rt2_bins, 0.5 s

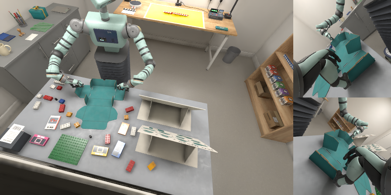R 507 -173 866, 1 17 -99, -1 99 17, 25, tips 12 15 89, 13 67 92, 5 37 62. L 501 184 866, 1 -17 -99, -2 99 -17, 24, tips 13 -15 89, 13 -68 91, 5 -37 63. Base. Camera 1166 348 1741, -57 3 -82, -5 100 7

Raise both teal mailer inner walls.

0 129 135 135 128 128 128 168 128 125 129 128 128 128 128 128 128 129 121 136 128 128 128 167 128 131 129 128 128 128 128 128 128 128 128 128
